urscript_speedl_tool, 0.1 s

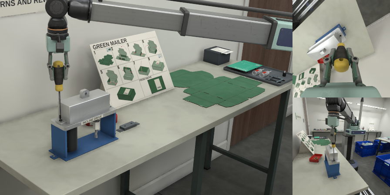R -263 506 1410, 0 100 0, -96 0 -28, 31. Camera 1581, 2 38 93, 100 -5 0

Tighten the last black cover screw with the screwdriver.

speedl(in_tool([0.004, 0.011, 0.001, -0.01, 0.01, -2.16]), a=5)
rq_move(182)
